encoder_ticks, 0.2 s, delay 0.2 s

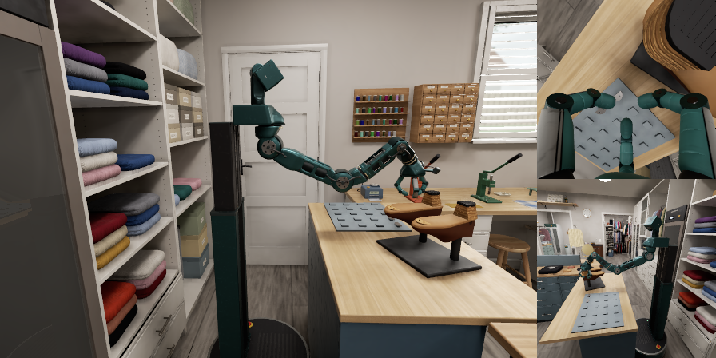R joints 4 58 74 15 -89 163, 695 -14 1097, 10 1 -100, -95 -31 -10, 36, tips 0 -26 136, 23 13 137, -23 13 137. Torso joints 685. Base. Camera 161 -1211 1433, -7 98 -21, 100 7 -2
2095,2713,2884,2218,1041,3900,36,0,-26,136,23,13,137,-23,13,137,685,0,0,2048

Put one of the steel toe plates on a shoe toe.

2034,2626,2859,2183,1111,3918,36,0,-26,137,23,13,137,-23,13,137,685,0,0,2048
